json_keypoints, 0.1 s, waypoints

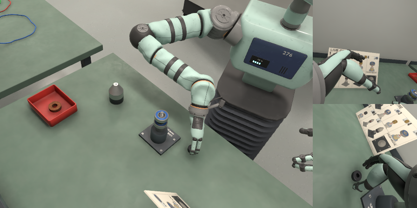R 465 -131 40, 0 0 -100, 95 31 0, 56, tips 13 5 105, 20 73 105, 6 74 105. L 563 96 348, 0 -84 -55, -100 5 -8, 81, tips 13 10 103, 18 -89 104, 3 -89 105. Base. Camera 993 -79 806, -61 -25 -75, -46 88 8
{"right": {"points": [464.6, -131.1, 160.4, 428.7, -142.2, 40.3, 501.0, -119.0, 40.5], "thumb": [13.0, 4.9, 104.5], "index": [19.8, 73.1, 105.0], "middle": [5.9, 73.7, 105.1]}, "left": {"points": [563.1, 197.0, 413.9, 512.8, 99.1, 344.6, 612.9, 93.8, 352.3], "thumb": [12.7, 10.3, 103.3], "index": [17.8, -89.0, 104.3], "middle": [3.4, -89.5, 105.3]}, "base": [0.0, 0.0, 0.000]}

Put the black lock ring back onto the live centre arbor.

{"right": {"points": [465.9, -131.2, 156.1, 432.2, -141.6, 36.0, 500.0, -119.9, 36.2], "thumb": [13.0, 8.4, 104.5], "index": [19.8, 69.1, 105.0], "middle": [4.9, 70.7, 105.1]}, "left": {"points": [563.0, 196.6, 414.0, 512.7, 98.8, 344.6, 612.8, 93.4, 352.5]}, "base": [-0.1, 0.3, 0.000]}
